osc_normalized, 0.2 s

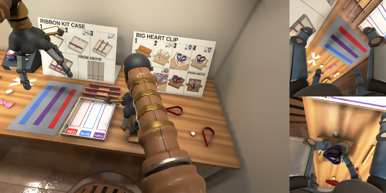R 382 -109 45, -3 -9 -100, 84 -54 2, 62, tips 0 -41 179, 145 0 158, 0 41 179, -143 0 160. L 479 341 159, 0 0 -100, 0 -100 0, 195, tips 0 110 179, 110 0 179, 0 -110 179, -110 0 179. Camera 67 -150 569, 67 7 -74, 19 -98 8

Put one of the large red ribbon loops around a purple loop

[-0.001, 0.004, 0.041, 0.000, 0.000, 0.000, 0.36, 0.000, 0.000, 0.000, 0.000, 0.000, 0.000, 0.000, 0.000, 0.000, -0.007, 0.000, -0.007, 0.000, 0.000, 0.000, 0.000, 0.000, 0.000, -1.00, 0.000, 0.000, 0.000, 0.000, 0.000, 0.000, 0.000, 0.000, 0.000, 0.000, 0.000, 0.000]
